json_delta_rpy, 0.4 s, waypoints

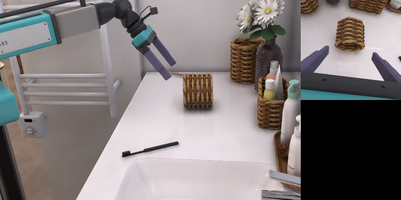R 204 744 151, 40 41 -82, 71 -70 0, 128. Camera 1232 9 613, -77 48 -42, 56 83 -8

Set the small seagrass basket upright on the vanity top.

{"arm": {"position": {"x": 45.6, "y": 55.3, "z": -4.3}, "rotation": {"roll": 0.3, "pitch": -0.4, "yaw": 4.2}}}
